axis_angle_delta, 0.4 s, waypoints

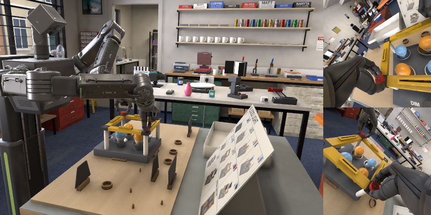R 592 -120 160, 0 0 -100, -2 100 0, 20, tips 12 22 105, 20 54 106, 6 55 106, -8 33 55, -18 33 50. L 426 53 160, 0 0 -100, -81 -58 0, 21, tips 13 -21 104, 20 -55 105, 6 -55 106, -8 -34 55, -18 -33 50. Base. Camera 859 -964 476, -23 94 -26, 97 25 3

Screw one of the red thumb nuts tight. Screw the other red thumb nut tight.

right position: -0.1 -0.1 0.0; rotation: 0.00 0.00 -1.00 50.8; gripper: 0.3; thumb: 0.2 1.5 -0.5; index: -0.2 -1.0 -0.3; middle: -0.1 -0.8 -0.3; ring: 0.0 0.0 -0.3; little: 0.1 0.0 -0.3
left position: -0.2 0.0 0.0; rotation: -0.01 0.01 -1.00 49.2; gripper: 0.3; thumb: 0.0 -1.5 -0.5; index: -0.1 0.5 -0.2; middle: -0.1 0.7 -0.4; ring: 0.0 0.0 -0.3; little: 0.1 0.0 -0.2
base: 0.0 0.0 0.0
